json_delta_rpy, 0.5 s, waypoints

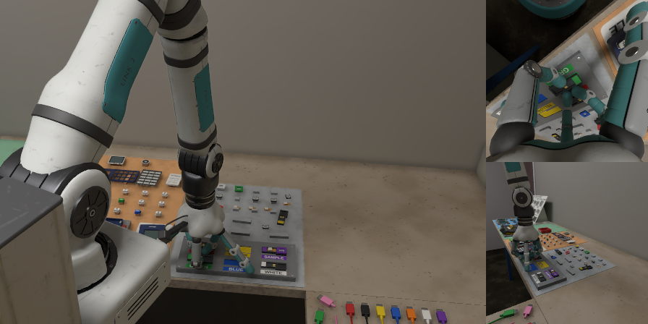R 426 -6 17, 0 0 -100, 93 37 0, 16, tips 0 -16 132, 107 -35 134, 9 13 132, -9 13 132, -109 -35 132. Base. Camera -356 -451 822, 77 35 -53, 44 -90 4

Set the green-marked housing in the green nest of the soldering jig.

{"arm": {"position": {"x": -2.8, "y": 2.5, "z": -3.9}, "rotation": {"roll": 0.0, "pitch": -0.1, "yaw": 0.0}, "grip": 0.09, "thumb": {"thumb_x": 0.0, "thumb_y": 1.1, "thumb_z": -0.7}, "index": {"index_x": -0.3, "index_y": 0.2, "index_z": 0.2}, "middle": {"middle_x": 0.2, "middle_y": -1.1, "middle_z": -0.6}, "ring": {"ring_x": -0.4, "ring_y": -0.8, "ring_z": -0.2}, "little": {"little_x": 0.1, "little_y": 0.1, "little_z": 0.1}}, "base": {"forward": 0.0, "left": -0.1, "turn_left": 0.0}}
